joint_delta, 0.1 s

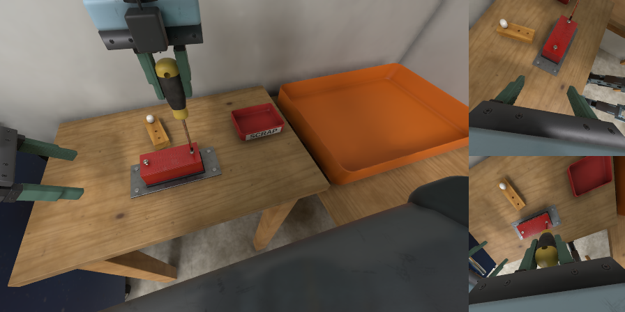R joints 163 9 -113 87 132 -81 75, 475 -8 221, 2 -1 -100, -16 -99 1, 31. L joints 142 68 -108 123 113 -56 -26, 452 207 107, 14 -55 -82, -97 -26 1, 85. Torso joints 367. Base. Camera 198 -21 399, 56 -17 -81, -30 -96 0

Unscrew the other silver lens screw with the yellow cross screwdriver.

R485501515494487484762469 L498500499500499501499500 T501 B500500500
